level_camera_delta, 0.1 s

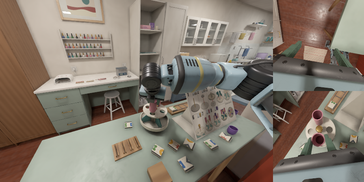R 93 272 420, 19 85 50, 93 0 -36, 40. L -477 305 -53, -1 100 1, 93 0 37, 110. Base. Camera 474, 0 44 90, 100 0 0

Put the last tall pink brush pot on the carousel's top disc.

R500504500500500500497 L500500500 B500500500
